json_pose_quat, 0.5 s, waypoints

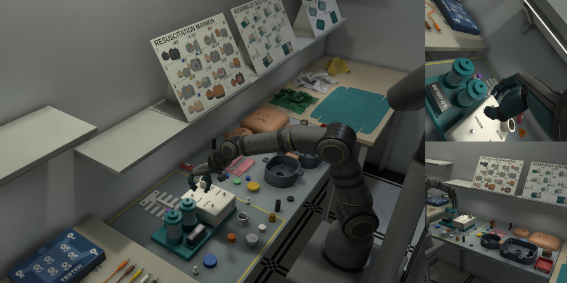R 538 118 185, 1 -1 -100, 97 26 1, 26, tips 13 21 104, 20 60 105, 5 60 105. Base. Camera -68 885 1018, 49 -68 -55, -81 -58 0
{"arm": {"position": [0.538, 0.118, 0.185], "rotation": [0.006, 0.608, 0.794, 0.001], "gripper": 0.026, "thumb": [0.013, 0.021, 0.104], "index": [0.020, 0.060, 0.105], "middle": [0.005, 0.060, 0.105]}, "base": [0.000, 0.000, 0.000]}

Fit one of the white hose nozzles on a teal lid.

{"arm": {"position": [0.485, -0.051, 0.115], "rotation": [0.004, 0.606, 0.795, -0.002], "gripper": 0.029, "thumb": [0.013, 0.018, 0.104], "middle": [0.005, 0.059, 0.105]}}
